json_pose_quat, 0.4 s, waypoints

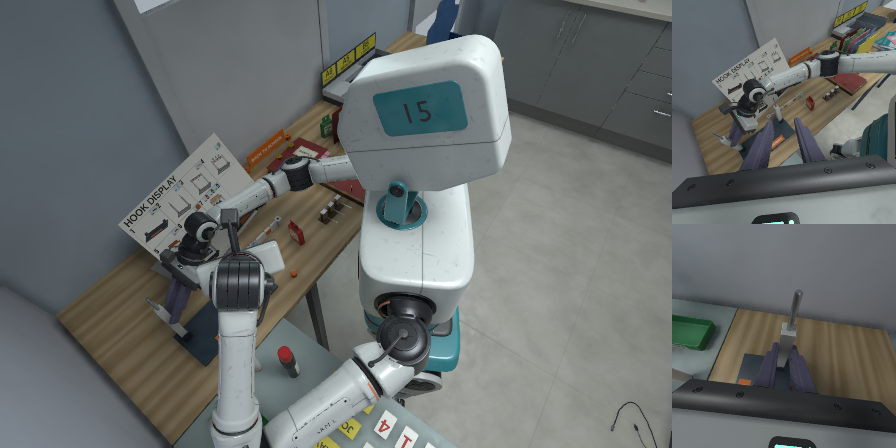R 626 164 144, 33 63 -70, 88 -47 0, 19. L 373 115 417, 35 -61 -71, -87 -50 0, 38. Base. Camera 106 470 1012, 13 -59 -79, -99 -15 -5
{"right": {"position": [0.626, 0.164, 0.144], "rotation": [0.197, -0.792, -0.474, -0.329], "gripper": 0.019}, "left": {"position": [0.373, 0.115, 0.417], "rotation": [0.192, 0.799, -0.464, 0.331], "gripper": 0.038}, "base": [0.000, 0.000, 0.000]}

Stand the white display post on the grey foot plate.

{"right": {"position": [0.626, 0.164, 0.134], "rotation": [0.198, -0.792, -0.474, -0.330], "gripper": 0.000}}
